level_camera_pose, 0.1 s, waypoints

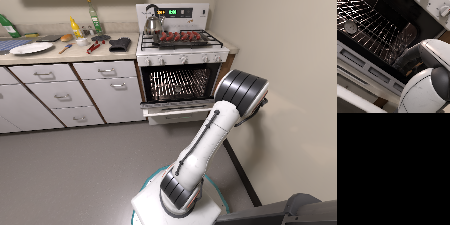R 391 604 700, -3 95 30, -11 -30 95, 107, tips 21 5 177, 30 133 178, 6 133 178, -18 131 173, -39 130 154. Base. Head -40 46. Camera 1253, 0 72 70, 100 0 0
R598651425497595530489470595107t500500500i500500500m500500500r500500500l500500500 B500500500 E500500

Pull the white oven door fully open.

R599662413497597525489474596088i499492500m499491500r500496500 E503500
